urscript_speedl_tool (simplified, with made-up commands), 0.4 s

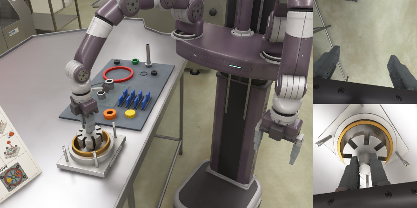R -269 690 880, 0 100 0, 70 0 -72, 24. L 324 637 670, 0 100 0, 80 0 -60, 94. Base. Camera 1630, -2 56 83, 100 3 0

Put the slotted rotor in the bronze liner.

right: speedl(in_tool([0.001, 0.000, 0.026, 0.00, 0.00, 0.00]), a=5)
right: rq_move(255)
left: speedl(in_tool([0.000, 0.000, 0.000, 0.00, 0.00, 0.00]), a=5)
left: rq_move(0)
set_base([0.000, 0.000, 0.000])
